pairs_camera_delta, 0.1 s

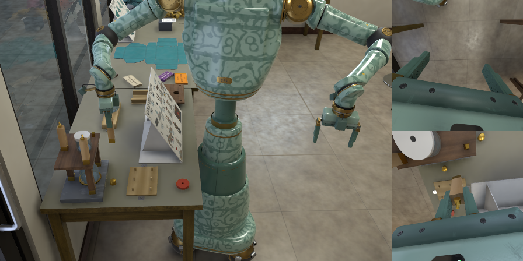R -332 -32 1395, -3 82 58, -15 -57 81, 23. L 483 37 1285, -3 82 58, 98 14 -15, 110. Base. Camera 1051, 3 -82 -58

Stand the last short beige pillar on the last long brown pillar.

R: position x=-34 y=-37 z=-8 rotation rx=+0.2 ry=+1.9 rz=+1.2 grip=-23 | L: position x=+0 y=+0 z=+0
